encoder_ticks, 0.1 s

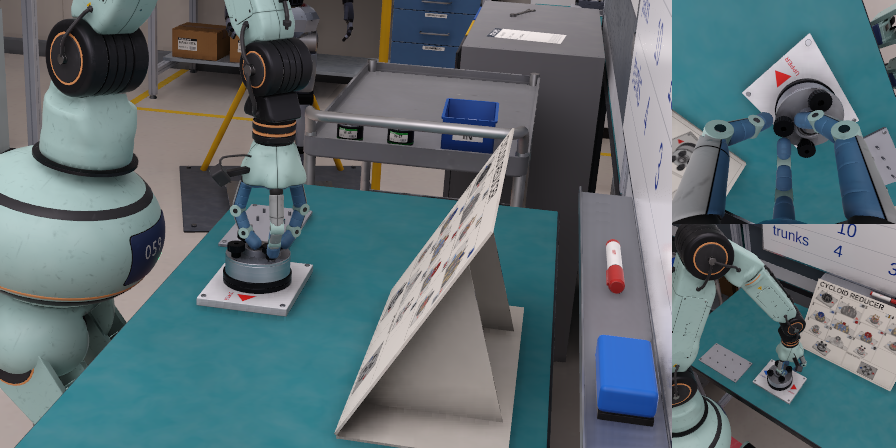R joints 29 14 129 9 29 -149, 300 -177 84, 0 0 -100, -37 93 0, 30, tips 0 -23 146, 20 11 146, -20 11 146. Torso joints 262. Base. Camera 662 -1606 656, -17 92 -34, 98 20 5
2380,2210,3519,2149,2382,357,30,0,-23,146,20,11,146,-20,11,146,262,0,0,2048

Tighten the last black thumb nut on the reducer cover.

2379,2215,3520,2149,2377,158,21,0,-19,146,16,9,146,-16,9,146,262,0,0,2048
